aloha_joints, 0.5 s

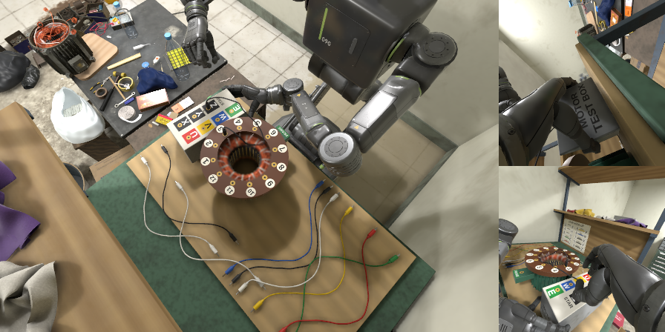R joints 69 85 -61 124 126 -27 -10, 413 -191 250, 13 65 -75, 75 43 50, 15, tips 17 26 106, 17 67 107, 6 44 74, -10 40 66, -22 39 59. L joints 78 6 -115 116 -19 -73 22, 402 -137 65, 97 -7 -25, 7 100 1, 96, tips 16 23 117, 21 -113 119, 4 -112 120, -12 -113 118, -28 -116 92. Torso joints 262. Base. Camera 687 294 832, -23 -29 -93, -74 67 -2
[1.360, 0.111, -2.015, 2.023, -0.334, -1.269, 0.381, 1.00, 0.016, 0.023, 0.117, 0.021, -0.113, 0.119, 0.004, -0.112, 0.120, -0.012, -0.113, 0.118, -0.028, -0.116, 0.092, 1.202, 1.485, -1.058, 2.170, 2.199, -0.473, -0.175, 0.15, 0.017, 0.026, 0.106, 0.017, 0.067, 0.107, 0.006, 0.044, 0.074, -0.010, 0.040, 0.066, -0.022, 0.039, 0.059, 0.262, 0.000, 0.000, 0.000]

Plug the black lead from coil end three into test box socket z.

[1.319, 0.000, -1.958, 1.900, -0.280, -1.331, 0.358, 1.00, 0.016, -0.003, 0.124, 0.020, -0.103, 0.123, 0.004, -0.110, 0.120, -0.012, -0.111, 0.119, -0.029, -0.118, 0.091, 1.201, 1.482, -1.058, 2.165, 2.201, -0.475, -0.178, 0.15, 0.017, 0.026, 0.106, 0.017, 0.067, 0.107, 0.006, 0.044, 0.074, -0.010, 0.040, 0.065, -0.021, 0.039, 0.059, 0.262, 0.000, 0.000, 0.000]
